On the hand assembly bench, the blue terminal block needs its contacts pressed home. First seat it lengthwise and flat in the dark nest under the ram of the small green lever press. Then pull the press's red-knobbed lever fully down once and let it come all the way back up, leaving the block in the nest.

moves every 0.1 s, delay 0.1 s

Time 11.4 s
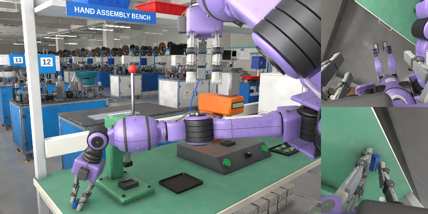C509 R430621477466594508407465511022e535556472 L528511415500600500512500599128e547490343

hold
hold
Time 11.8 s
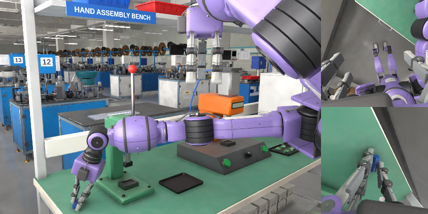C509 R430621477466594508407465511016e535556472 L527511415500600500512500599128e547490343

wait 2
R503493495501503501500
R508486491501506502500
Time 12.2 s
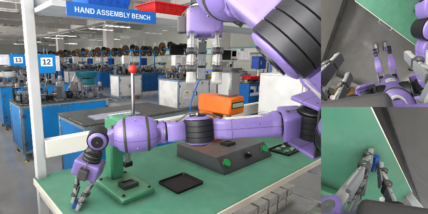C509 R430621476466594508407465511016e535556477 L527511415500600500512500599128e547490343

R515479488501510503500
R522476484501513503500e508483534
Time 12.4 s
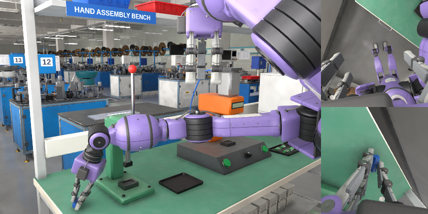C509 R432617474464593512409463516016e537554486 L527511415500600500512500599128e547490343

R529476480502515504500
R535479480502517504500
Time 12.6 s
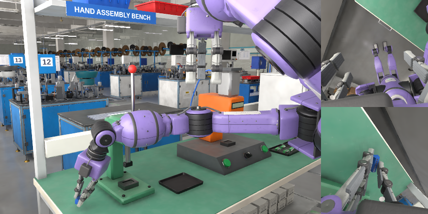C509 R437611470463591517412459525016e539550493 L527511415500600500512500599128e547489343

R539484483502518504500
R541487487502518504500
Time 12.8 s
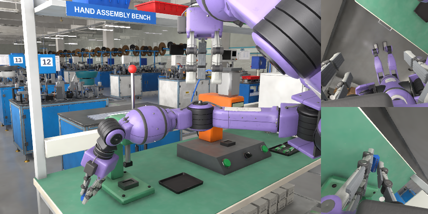C509 R445607465461589523418455536016e540547497 L527511415500600500512500599128e547490343

R542489498502518504500
R542490511503518503500e510490521
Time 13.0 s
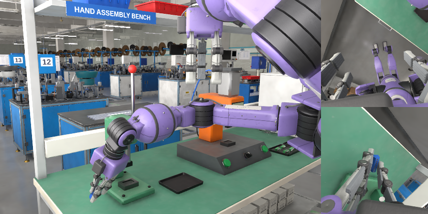C509 R455604463461587530425451545016e542546502 L527511415500600500512500599128e547490343

R539492525502516503500e512490525
R536493535502515503500
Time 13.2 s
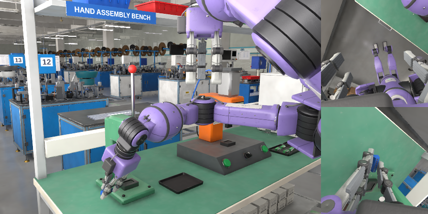C509 R464603466463585536433448553016e545544507 L527511415500600500512500599128e547490343

R531496541502514503500
R526500542502512502500
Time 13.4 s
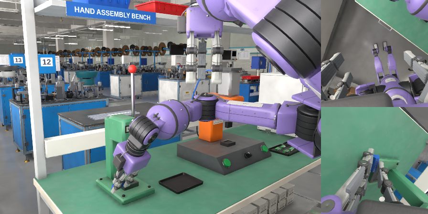C509 R472601474464584541441445559016e549543514 L527511415500600500512500599128e547489343

R516505541501509501500
R507509538501506501500
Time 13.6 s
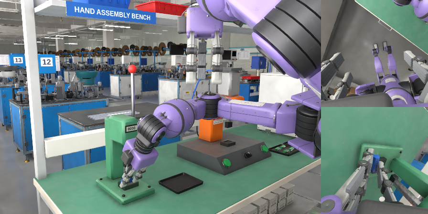C509 R477601483466583545447444563016e554543520 L527511415500600500512500599128e547489343

R500513532501504500500e510501513
R496513524501502500500
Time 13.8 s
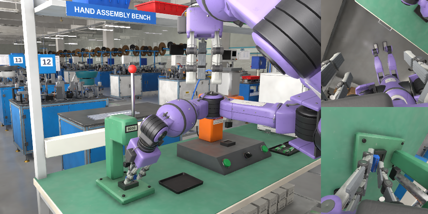C509 R478604491468582547449443565016e556544523 L527511415500600500512500599128e547490343

R494511516
R495509511
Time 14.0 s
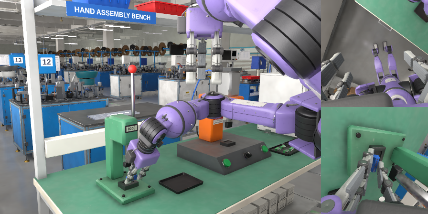C509 R477607496468582548450443565016e557545524 L527511415500600500512500599128e547490343

R497506506
hold
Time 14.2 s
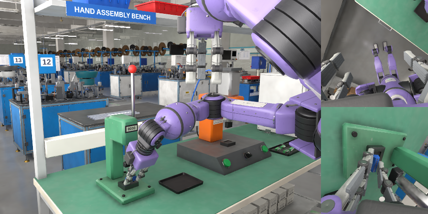C509 R476609498468582548450443565016e557545525 L527511415500600500512500599128e547490343

hold
hold
